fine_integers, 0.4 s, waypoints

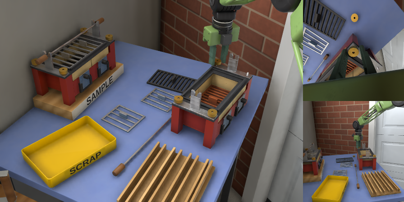R 1017 -197 127, 0 0 -100, 1 -100 0, 33. Base. Camera 65 416 797, 74 -29 -60, -35 -94 1
101667,-19708,12702,-31401,-186,56,3344,0,0,0

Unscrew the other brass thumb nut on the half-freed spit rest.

101660,-19755,12614,-31402,-247,57,44,-6,4,-2
